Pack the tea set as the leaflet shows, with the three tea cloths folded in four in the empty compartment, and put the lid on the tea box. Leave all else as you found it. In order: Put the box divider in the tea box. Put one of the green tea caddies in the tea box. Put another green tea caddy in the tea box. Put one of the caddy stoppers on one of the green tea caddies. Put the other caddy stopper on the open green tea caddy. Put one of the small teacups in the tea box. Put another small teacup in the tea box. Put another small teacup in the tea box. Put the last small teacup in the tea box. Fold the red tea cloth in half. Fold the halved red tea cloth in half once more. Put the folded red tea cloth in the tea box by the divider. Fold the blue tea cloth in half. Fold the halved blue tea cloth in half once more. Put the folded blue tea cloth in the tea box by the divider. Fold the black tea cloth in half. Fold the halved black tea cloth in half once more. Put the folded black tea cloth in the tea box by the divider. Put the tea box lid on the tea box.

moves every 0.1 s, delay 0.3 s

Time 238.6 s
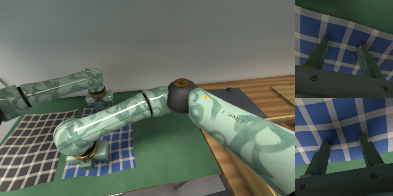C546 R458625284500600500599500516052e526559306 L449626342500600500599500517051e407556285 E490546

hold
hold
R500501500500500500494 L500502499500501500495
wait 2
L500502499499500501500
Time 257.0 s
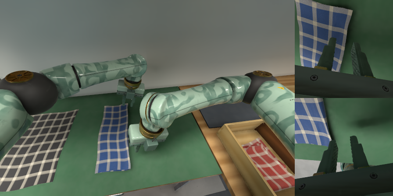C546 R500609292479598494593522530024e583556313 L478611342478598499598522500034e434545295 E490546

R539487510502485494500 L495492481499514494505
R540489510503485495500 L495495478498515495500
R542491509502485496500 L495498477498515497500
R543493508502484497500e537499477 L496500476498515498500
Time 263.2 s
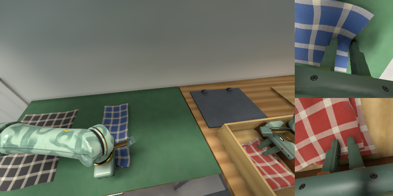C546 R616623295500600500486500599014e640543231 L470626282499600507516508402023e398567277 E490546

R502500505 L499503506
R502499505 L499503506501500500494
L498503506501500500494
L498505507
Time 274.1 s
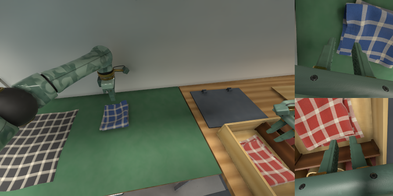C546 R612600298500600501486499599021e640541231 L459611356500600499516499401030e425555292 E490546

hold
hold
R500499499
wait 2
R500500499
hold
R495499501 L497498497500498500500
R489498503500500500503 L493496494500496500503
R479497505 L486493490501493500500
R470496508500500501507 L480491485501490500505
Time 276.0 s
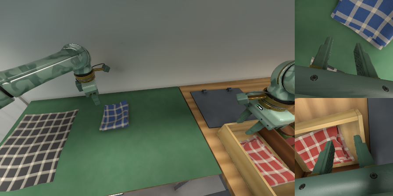C546 R584596306500600500486500599035e638543261 L440604341500600501549501413038e398549280 E490546

R450503507 L477497484500488500500
R450503506502500501503 L477497485500488500503
R449504505502500501500 L477498485500488500500
R449504506502500501500 L478498485499488500500
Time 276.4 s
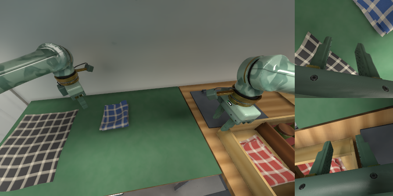C546 R564596309500600501486499599041e628544282 L430601334500600500566500425042e388547272 E490546

R449504506502500501500 L478498485499488500500
R450504506502500501505 L477497486500488500504
R450504506502500501500 L477497486500488500500
R449504506502500501503 L478498485500488500500
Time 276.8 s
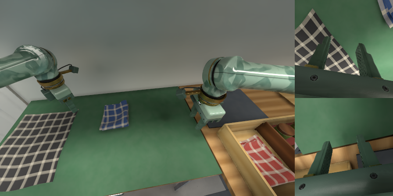C546 R542598312499600503486497599044e611546300 L420600327500600500578500438045e382545265 E490546

R449504506502500501500 L479498485500488500500
R450504506502500501503 L479498486500487500503
R452505506503500501500 L480498488499487500500
R454506506 L483499490499487500500
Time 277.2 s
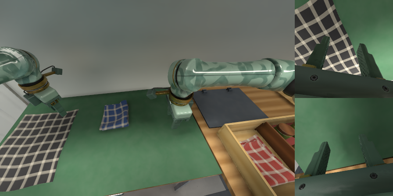C546 R521600314499600506486494599052e591546311 L411599321500600501588500452049e376544256 E490546

R455507506502499501500 L486499492500486501500
R456508505502499501503e458510503 L488499493500485501500
R457509505503499501500e459511501 L490499494500484500500
R458509505503500501500e460511498 L490499495500484500500
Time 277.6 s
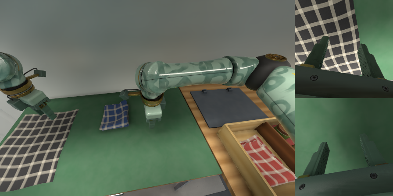C546 R501602317499600508486492599055e571547316 L403599317500600500596500471052e373543250 E490546

R458509506503500501500 L490500496500484500500
R459508506503499501503 L491499496500485500500
R463509505 L492499495500486500500
R468507504502500501500 L493499496500488500500
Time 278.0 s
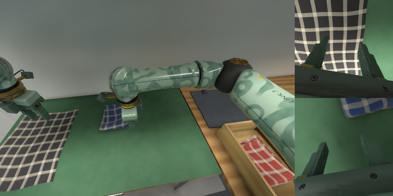C546 R482607319499599512485488598058e553552316 L398599315500600500600500493052e372543247 E490546

R478505503 L495500497500491500500
R487503503 L497499498500495500500
R494501503501499501500 L499499499500498500500
R498500501
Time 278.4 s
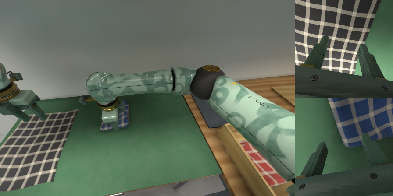C546 R467610320498599514485486598061e540554313 L395599313500600500599500513052e371542245 E490546

hold
hold
R501502501
R501505502
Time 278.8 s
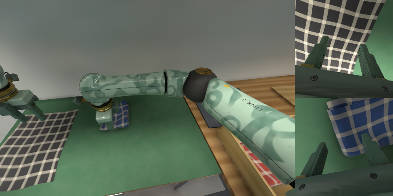C546 R464610321497599515484485597061e538555312 L394599313500600500599500516052e371542245 E490546

R501510503500499500500
R500515504500498500497
R500518504
R500518504500499500500
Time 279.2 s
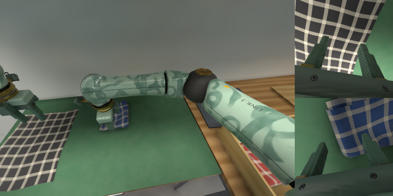C546 R464612322497599515484485597061e538556312 L394599313500600500599500516052e371542245 E490546

R500515503
R500512502501499500500
R500509501
R500507500
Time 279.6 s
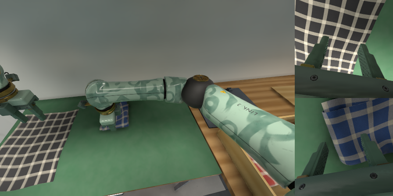C546 R464620324497599515482485597058e538561311 L394599313500600500599500516052e371542245 E490546

R500505499
R500503500
R500502500
hold
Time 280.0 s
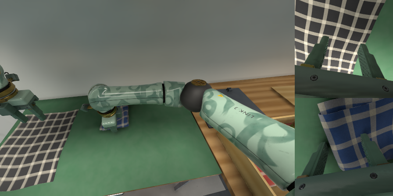C546 R464624324497599515481484597058e538563310 L394599313500600500599500516052e371542245 E490546

R500502500500500500500
hold
hold
R500502501500500500494
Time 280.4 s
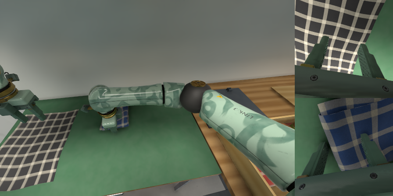C546 R464624324497599515481485597058e537564310 L394599313500600500599500516052e370542245 E490546

R500502503501500500488
R500501504
R500501505501500500493
R499501505
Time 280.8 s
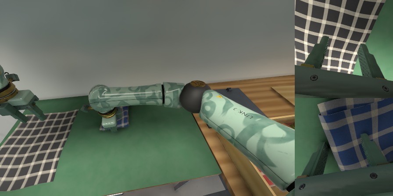C546 R464624324497599514481486597046e537564310 L394599313500600500599500516052e370542245 E490546

R499501505501500501493
R499501504
R499501504501500500494
R499501505
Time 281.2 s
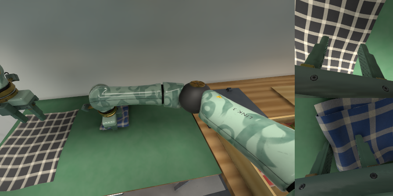C546 R464624326498599515481485597033e537564310 L394599313500600500599500516052e370542245 E490546

R499501504
hold
hold
R500501503500500501493
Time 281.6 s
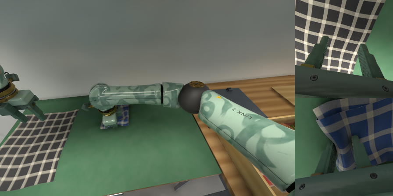C546 R464625328498599515481485597028e536564309 L394599313500600500599500516052e370542245 E490546

R499500504500500501490
R499500504501501500494
R499499503501500500492
R500499503
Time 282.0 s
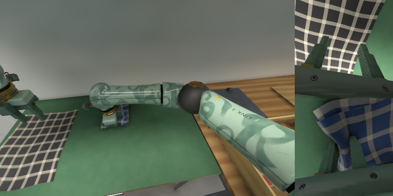C546 R464625328497599515481485597018e536564309 L394599313500600500599500516052e371542245 E490546

R501500504500500500494
R500500504500500500494
R501502505
hold
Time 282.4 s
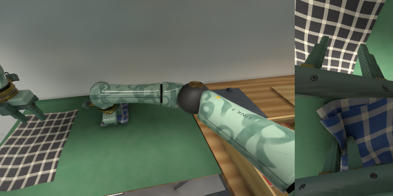C546 R463624330497599515481485597008e536564309 L394599313500600500599500516052e370542245 E490546

hold
R502503502500501499490
hold
R502505501500500499500
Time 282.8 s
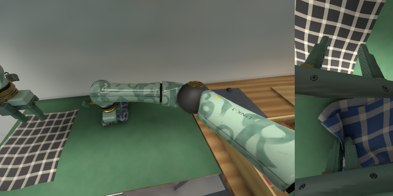C546 R463623331496599515480485597006e536564309 L394599313500600500599500516052e371542245 E490546

hold
hold
R502503501
R502501501
R502498501499501499500
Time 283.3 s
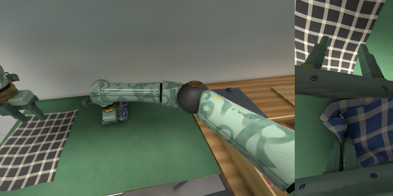C546 R463623331496599515481484597004e535563309 L394599313500600500599500516052e370542245 E490546

R502495501498501499500
R502491502
R501487502498500500500
R501486502498500500500
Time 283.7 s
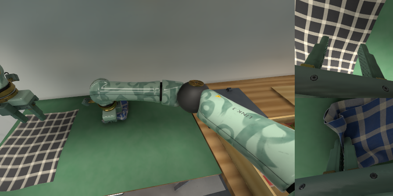C546 R463622331497599514482486597004e535562309 L394599313500600500599500516052e371542245 E490546

R501486502498501500500
R501486502498501499500
R502486503498501499500
R502485503498501500500
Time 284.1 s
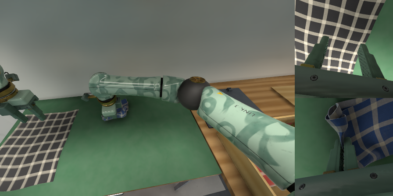C546 R463617332497599511482488598004e535559310 L394599313500600500599500516052e371542245 E490546

R503484504498501500500
R504484504498500499500
R504483504497500499500
R504483504
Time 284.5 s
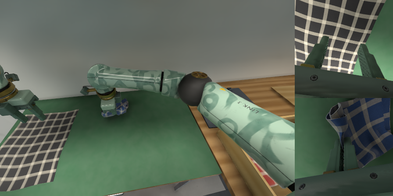C546 R464611334498600508483491598004e535556311 L394599313500600500599500516052e370542245 E490546

R505483504498501500500
R507483503498501500500
R509484501498501499500
R510484499498501499500
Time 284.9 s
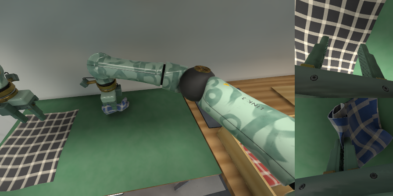C546 R466604336499600505484495599004e536552312 L394599313500600500599500516052e371542245 E490546

R512483498
R514483498498500500500
R515484497498500500500
R514486497498501500500
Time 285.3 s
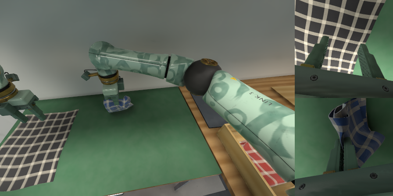C546 R470597336500600503485497599004e539548313 L394599313500600500599500516052e371542245 E490546

R512487497
R508490498
R505494499499500499500
R502497499
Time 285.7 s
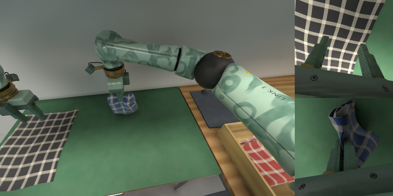C546 R476591335500600501485499599004e545544315 L394599313500600500599500516052e370542245 E490546

R501499499
hold
hold
hold
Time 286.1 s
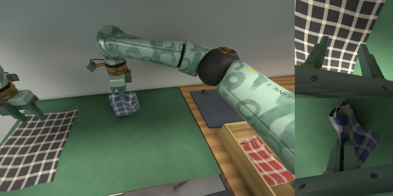C546 R477589334500600500485500599004e546543315 L394599313500600500599500516052e371542245 E490546

hold
hold
hold
hold
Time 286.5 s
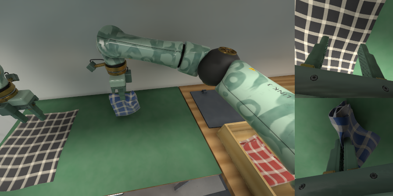C546 R477589335500600500485500599004e546543315 L394599313500600500599500516052e371542245 E490546

hold
hold
hold
hold
R503498499
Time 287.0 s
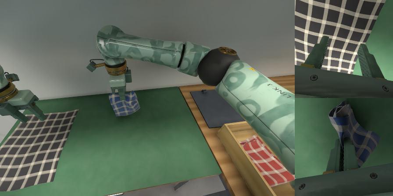C546 R477589335500600500485500599004e546543315 L394599313500600500599500516052e371542245 E490546

R507497499
R513495498
R518493497
R523491496
